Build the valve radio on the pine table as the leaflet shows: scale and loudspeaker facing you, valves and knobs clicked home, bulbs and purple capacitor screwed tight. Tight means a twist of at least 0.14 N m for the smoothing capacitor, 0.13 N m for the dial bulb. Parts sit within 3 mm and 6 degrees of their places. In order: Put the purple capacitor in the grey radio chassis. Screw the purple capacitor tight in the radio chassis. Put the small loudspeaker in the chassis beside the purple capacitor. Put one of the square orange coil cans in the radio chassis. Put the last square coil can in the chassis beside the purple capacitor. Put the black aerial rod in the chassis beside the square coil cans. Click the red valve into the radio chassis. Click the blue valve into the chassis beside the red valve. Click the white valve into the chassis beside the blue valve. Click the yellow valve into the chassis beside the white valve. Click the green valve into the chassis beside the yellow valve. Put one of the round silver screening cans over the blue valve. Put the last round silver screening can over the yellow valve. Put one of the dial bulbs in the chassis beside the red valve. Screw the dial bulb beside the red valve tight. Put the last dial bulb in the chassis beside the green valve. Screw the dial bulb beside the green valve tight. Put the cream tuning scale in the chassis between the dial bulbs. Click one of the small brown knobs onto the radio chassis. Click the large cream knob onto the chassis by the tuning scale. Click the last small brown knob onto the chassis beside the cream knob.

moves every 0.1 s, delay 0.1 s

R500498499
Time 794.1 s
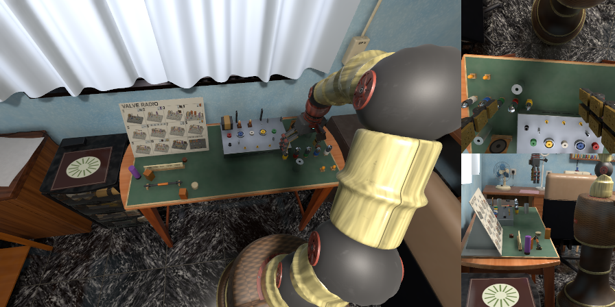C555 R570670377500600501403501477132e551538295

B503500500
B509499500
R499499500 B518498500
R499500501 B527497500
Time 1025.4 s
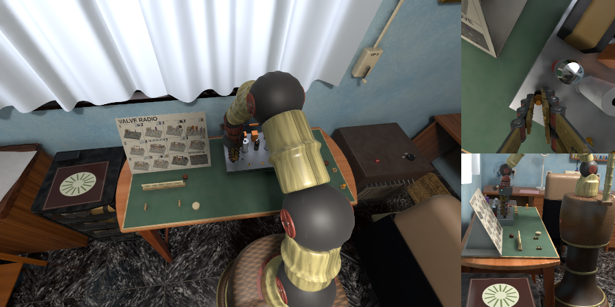C555 R502714395500600500581500559013e522566327

hold
R502497500500500499500
hold
hold
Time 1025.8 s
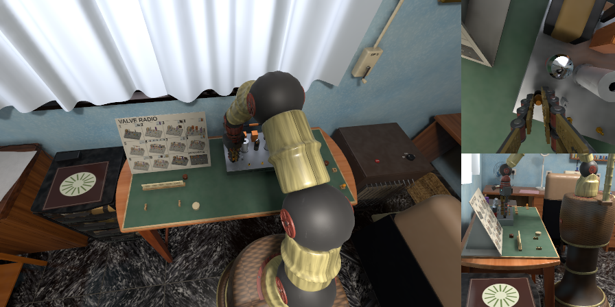C555 R502714395500600500588500548013e522566327

R502497500500499500510
hold
hold
hold
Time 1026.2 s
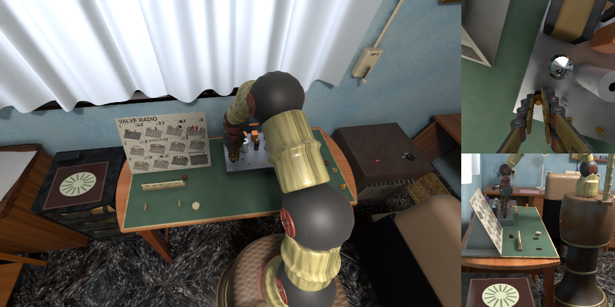C555 R502714395500600500588501548012e522566328

hold
hold
R501499499500496500500
R501499499500479500500
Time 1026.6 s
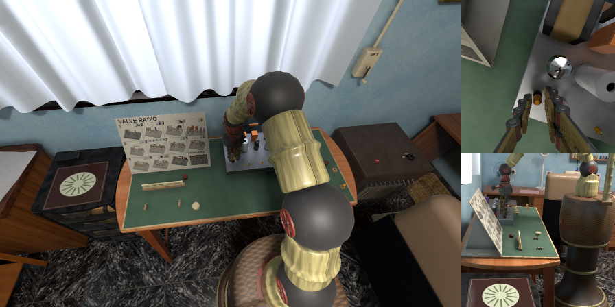C555 R502713395500600500587500549023e522566327

R501499499500459500500
R501498499500448501500
R501498499500446501500
R501498499500446501500
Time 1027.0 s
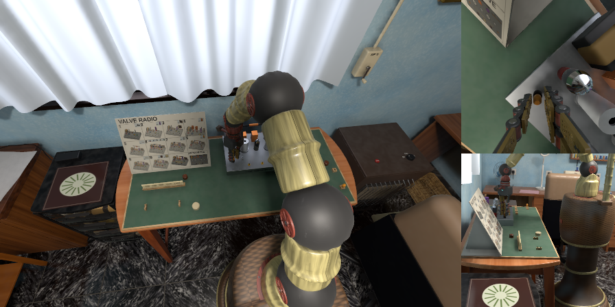C555 R502713395500600500547500588023e522566327

R501499499500445501500
R501498499500445501500
R501498499500446501500
R501498499500446501500
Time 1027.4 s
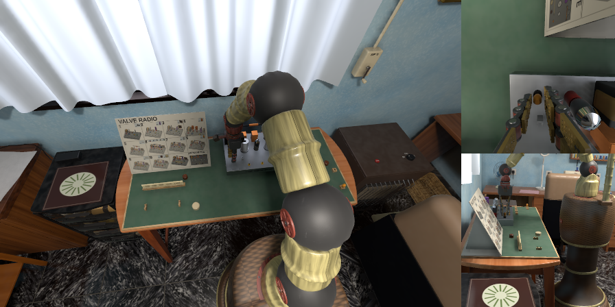C555 R502713395500600500471500596023e522566327

R501499499500446500500
R502499499500446500500
R501498499500446501500
R501498499500446501500
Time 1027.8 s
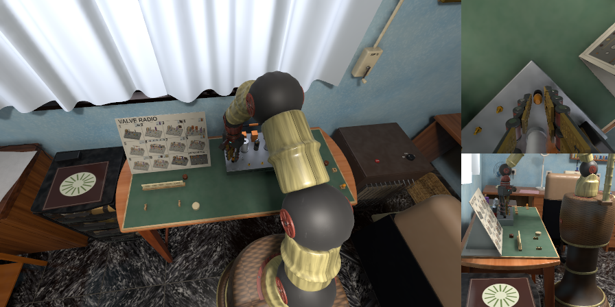C555 R502713395500600500413501549023e522566327

R501498500500445501500
R501498499500445501500
R501498500500446501500
R502499499501446500500
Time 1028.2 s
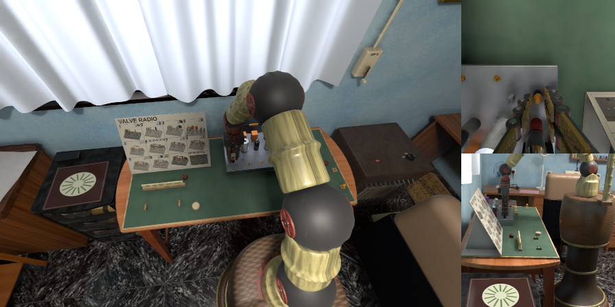C555 R502713395500600500403500474023e522566327

R502499499501446500500
R501498499500446501500
R501498499500446501500
R501498500500445500500
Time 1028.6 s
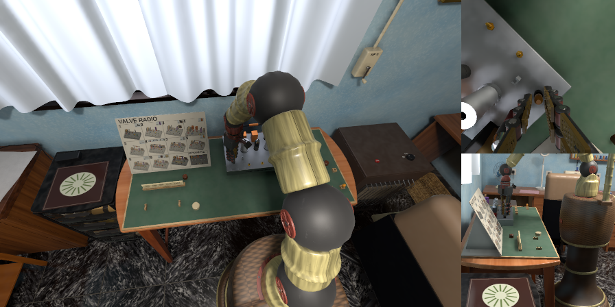C555 R502713395500600500449500414023e522566327

R501498499500445500500
R501498499500446500500
R501499499500450501500
R501498499500467501500
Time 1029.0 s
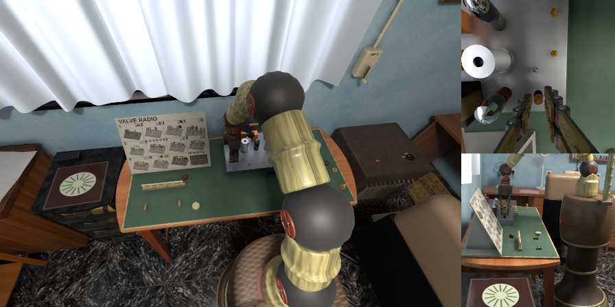C555 R502713395500600500523500403023e522566327

hold
hold
R501499500500500500477
hold
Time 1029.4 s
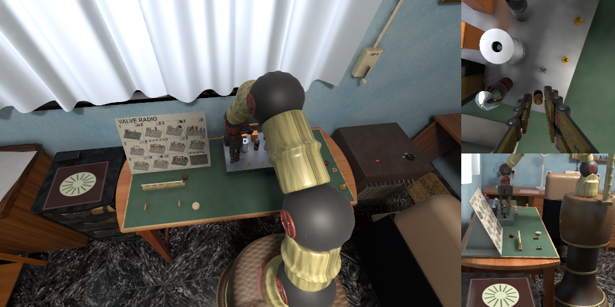C555 R502713395500600500542500409023e522566327

hold
R501498499
hold
hold
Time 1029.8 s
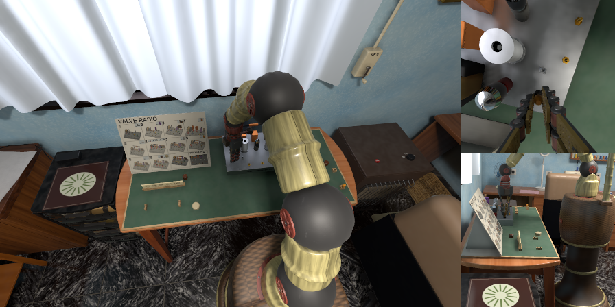C555 R502713395500600500542500409014e522566327

hold
hold
R501498499500504500500
R501498499500522500500
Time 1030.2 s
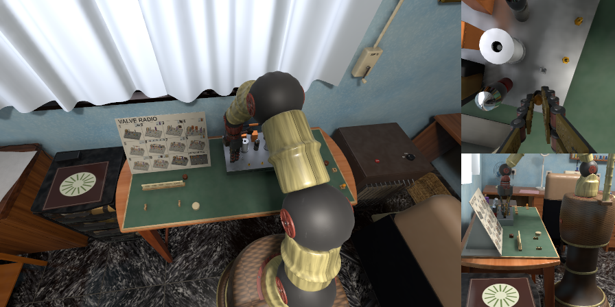C555 R502713395500600500542500409013e522566327

R501498499500541500500
R501498499500552500500
R501498500500554499500
R501498500500554499500
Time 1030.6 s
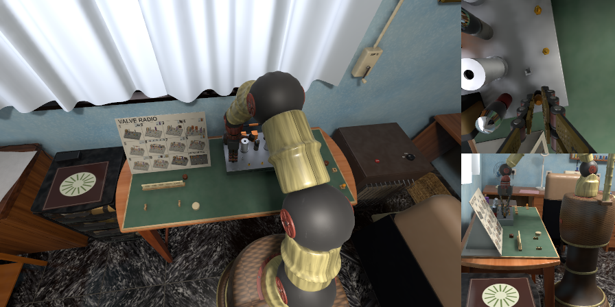C555 R502713395500600500485500401013e522566327

R500497500500554500500
R501497500501554500500
R501497500501555500500
R500497500501555500500
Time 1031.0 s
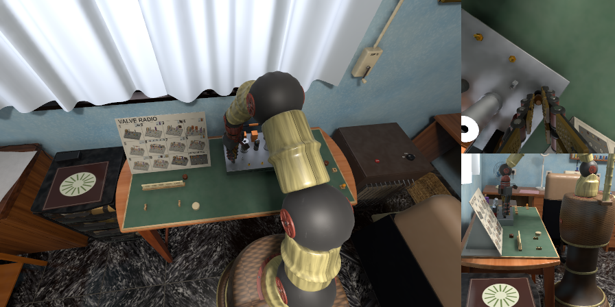C555 R502714395500600500421500439013e522566327

R501497500500554500500
R501497501500554500500
R501497501500554499500
R501497501501554499500
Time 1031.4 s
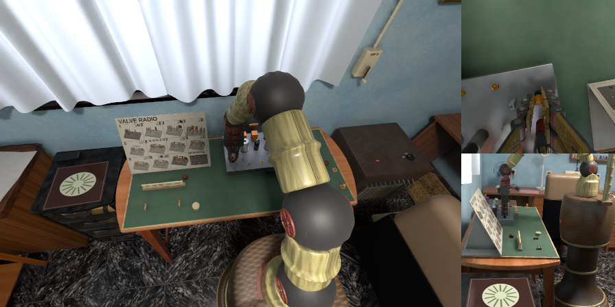C555 R502714395500600499401500512013e522566328

R501497501501554499500
R501497501501555500500
R501497501501555499500
R501497501501554499500
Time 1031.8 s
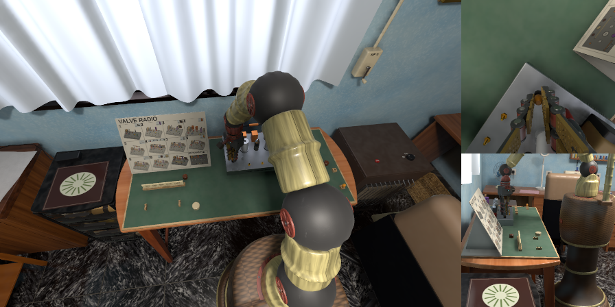C555 R502714395500600500437500578013e522566328

R501497501500554499500
R502497501500555500500
R502497501501555500500
R502497500501554499500
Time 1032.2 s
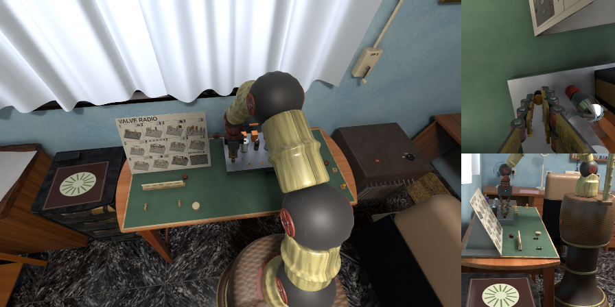C555 R502714395499600499510501600013e522566328

R502497500500554499500
R502497500500554499500
R502497500500551499500
R502496500500533499500
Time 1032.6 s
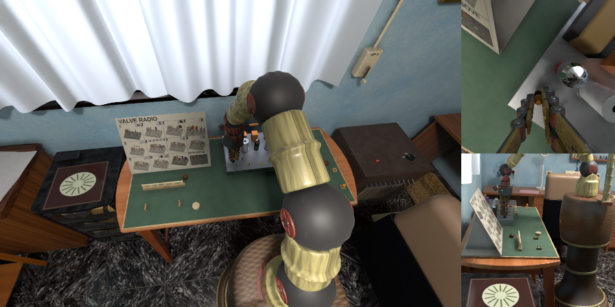C555 R502714395500600500576500565013e522566327

hold
R502496500500502500500
hold
hold
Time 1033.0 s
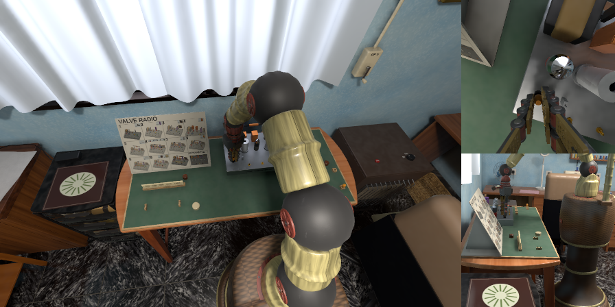C555 R502714395499600500588501548012e522566327

R502496500500499499510
hold
hold
hold
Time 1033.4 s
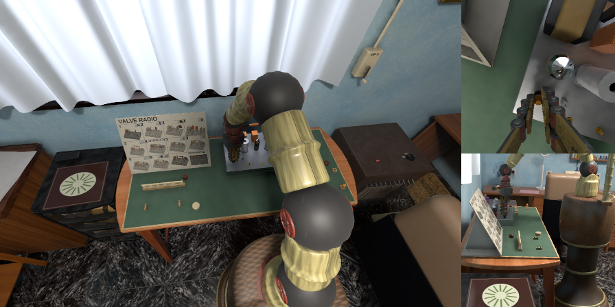C555 R502714395500600500587500548012e522566327

hold
hold
R501499499500500500500
hold
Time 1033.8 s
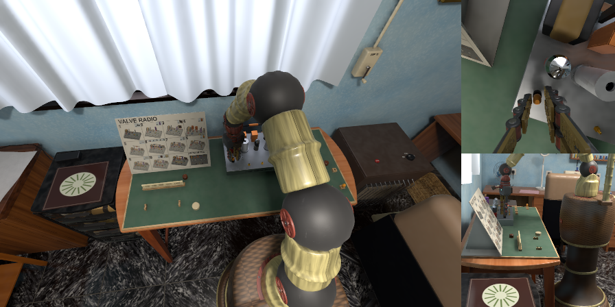C555 R502713395500600500587500549023e522566327

R501499499500496500500
R501499498500478500500
R501499498500459501500
R501498499500448501500
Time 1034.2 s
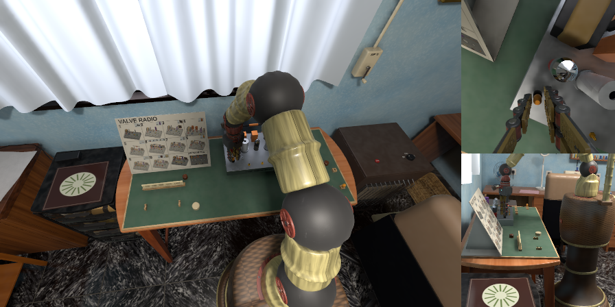C555 R502713395500600500576500565023e522566327

R501498500500446501500
R501498499500446500500
R501499499500446500500
R501498499500445501500
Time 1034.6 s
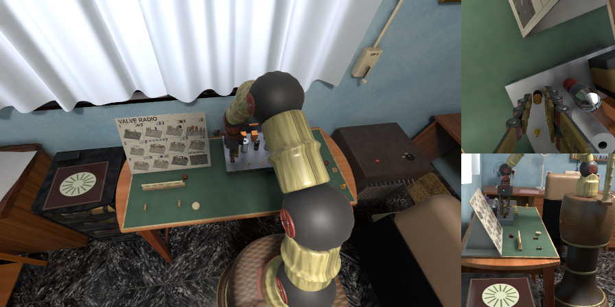C555 R502713395500600500510500599023e522566327

R501498499500445501500
R502498499500446501500
R502499499500446501500
R501498500500446500500
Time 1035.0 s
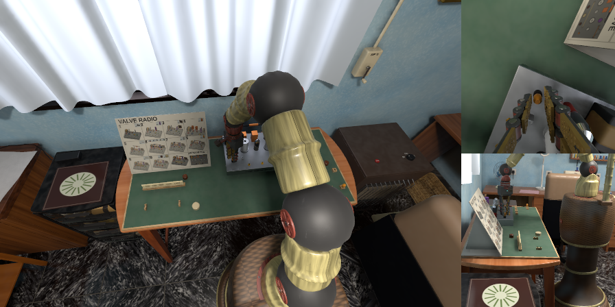C555 R502713395500600500438500578023e522566327

R501498500500446500500
R501498499500446500500
R501499499500446501500
R501498499500445501500
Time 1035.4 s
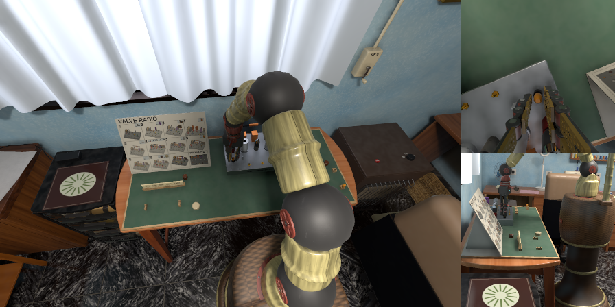C555 R502713395500600500401500513023e522566327

R501498499500445501500
R501498499500446500500
R501499499500446500500
R501499500500446501500
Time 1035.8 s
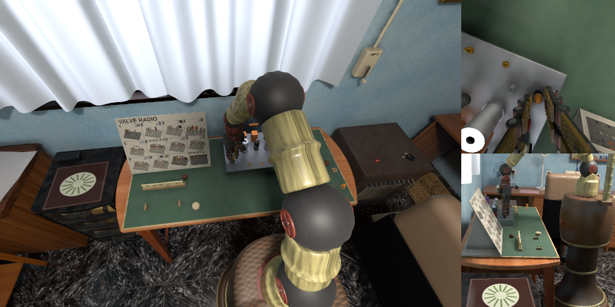C555 R502713395500600500420500440023e522566327

R501498500500446501500
R502498499500446501500
R501498499500445500500
R501499499500445500500
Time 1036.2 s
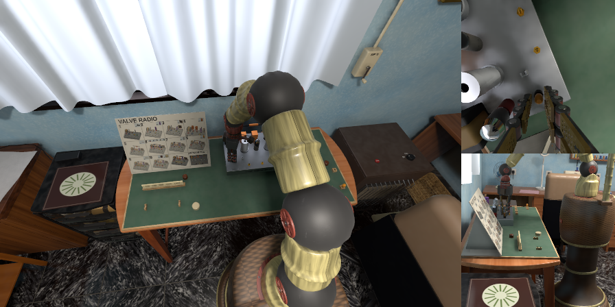C555 R502713395500600500485499401023e522566327

R501498500501449501500
R501498499500468501500
R501498499500487500500
hold
